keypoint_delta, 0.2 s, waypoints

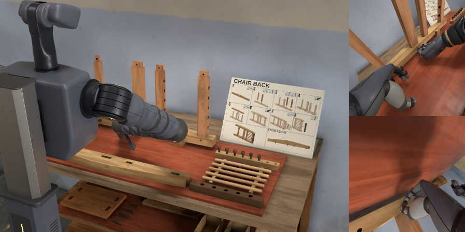R -193 944 1812, 55 20 81, -70 64 32, 3, tips 17 33 124, 16 58 125, 7 45 63, -10 43 56, -22 42 51. L -406 909 1796, 17 97 -20, -76 0 -65, 55, tips 15 -12 125, 23 -81 126, 6 -82 126, -10 -41 66, -21 -39 60. Base. Camera 1000, 0 43 90, 100 1 0

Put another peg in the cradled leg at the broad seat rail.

R501500501504496499496504502t500495500i500505500m500500500r500500500l501499500 L500501500496500498503500503t500500500i500501500m500500500r500500500l500500500 B500500500
